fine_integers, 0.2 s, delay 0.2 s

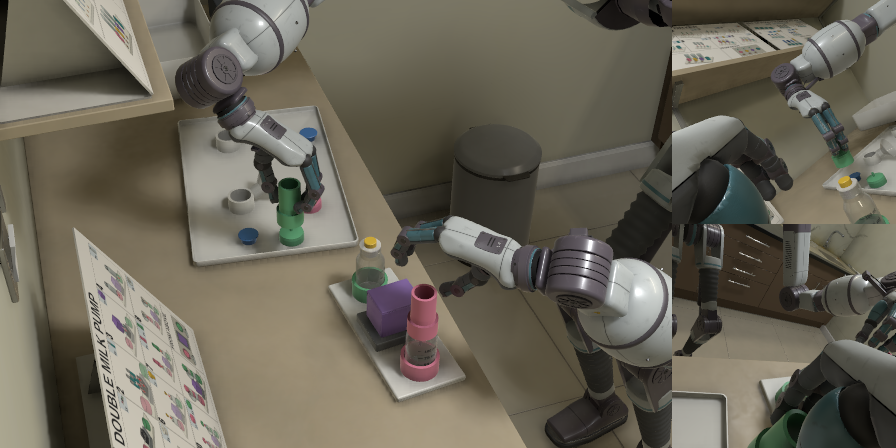R 768 -178 146, -1 1 -100, -62 79 2, 28, tips 21 34 153, 34 82 155, 9 82 154. L 686 121 172, 28 -54 -79, -50 62 -60, 63, tips 21 -16 153, 34 -99 155, 9 -100 154. Base. Camera 1371 1058 1213, -38 -67 -64, -87 50 -1
76755,-17815,14633,10263,-29660,-234,2809,2102,3351,15293,3352,8193,15470,855,8206,15384,68607,12141,17231,-9077,27335,-9607,6272,2124,-1641,15272,3371,-9917,15486,919,-9989,15413,0,0,0

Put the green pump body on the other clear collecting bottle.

73221,-9854,17783,17387,-25891,-254,1297,2304,5261,14798,3192,7064,15156,830,7415,15092,65386,6652,14667,-4433,24513,-6554,6301,2128,-1591,15274,3374,-9896,15484,916,-10031,15402,-7,5,0
